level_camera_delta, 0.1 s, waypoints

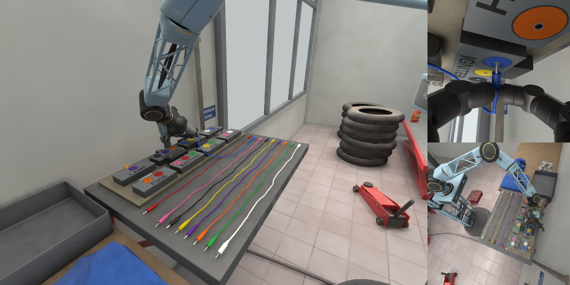R -147 317 842, 20 67 71, -96 1 27, 2, tips 0 -16 158, 30 95 177, 0 9 160, -30 94 177. Base. Camera 378, -2 39 92, 100 5 0

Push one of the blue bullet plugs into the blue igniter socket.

R497498491501500501498t500510494i500500500m500483489r500499500 B500500500
